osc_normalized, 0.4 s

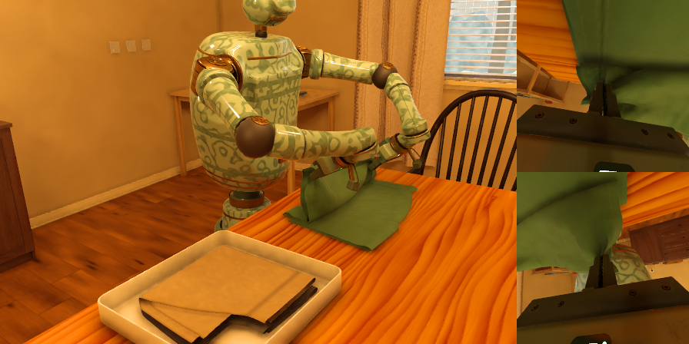R 327 -108 902, -74 28 -61, -31 -95 -6, 4. L 375 239 836, -68 17 -71, -25 -97 1, 4. Base. Camera 875 -1209 1332, -53 78 -32, 83 55 -3

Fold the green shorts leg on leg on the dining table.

[-0.001, 0.005, -0.072, 0.000, 0.000, 0.000, 1.00, -0.001, 0.007, -0.065, 0.000, 0.000, 0.000, 0.93, 0.000, 0.000, 0.000]
